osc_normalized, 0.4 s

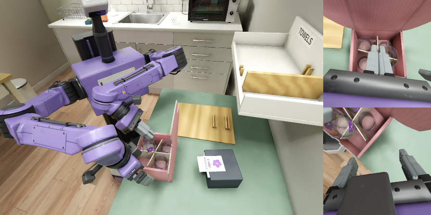R 582 -145 935, -3 30 -95, 99 11 0, 94. L 491 -47 934, 57 41 -71, 58 -82 -1, 5. Base. Camera 838 -204 1418, -62 39 -68, 58 82 -6

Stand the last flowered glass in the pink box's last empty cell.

[0.134, -0.134, 0.051, 0.151, -0.096, 0.410, -1.00, 0.036, -0.098, -0.005, 0.004, -0.007, 0.118, 1.00, 0.000, 0.000, 0.000]
